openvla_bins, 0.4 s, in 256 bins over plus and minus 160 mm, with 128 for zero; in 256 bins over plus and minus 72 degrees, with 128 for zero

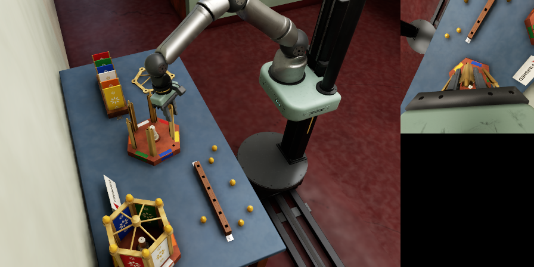R -106 -69 1332, 17 70 69, -52 66 -54, 28. Camera 1202, 0 -64 -76

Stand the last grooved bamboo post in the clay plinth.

124 141 158 127 123 122 0
